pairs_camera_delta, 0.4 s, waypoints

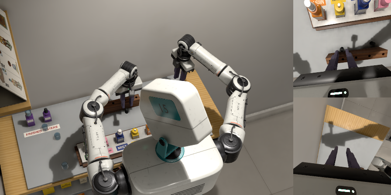R 158 -89 2037, -7 59 80, 49 72 -49, 36. L -96 32 2020, -6 60 80, -93 24 -26, 30. Base. Camera 1728, 7 -59 -80

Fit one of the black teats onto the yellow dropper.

R: position x=+0 y=+0 z=+0 | L: position x=-3 y=+25 z=+37 rotation rx=+0.4 ry=-0.1 rz=+0.2 | base forward=+0 left=+0 turn_left=+0.0
